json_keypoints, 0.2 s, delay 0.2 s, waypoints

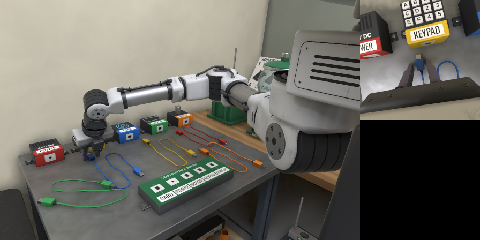R 822 169 870, 45 -1 -89, 0 -100 1, 32. Base. Camera 75 409 1286, 72 -59 -36, -62 -78 3
{"arm": {"points": [768.3, 169.7, 977.7, 821.8, 194.9, 870.0, 822.1, 142.5, 870.7]}, "base": [0.0, 0.0, 0.000]}

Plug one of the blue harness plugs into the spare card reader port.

{"arm": {"points": [768.6, 169.6, 978.3, 822.1, 179.4, 870.9, 822.3, 157.8, 871.1]}, "base": [-0.4, 0.1, 0.000]}
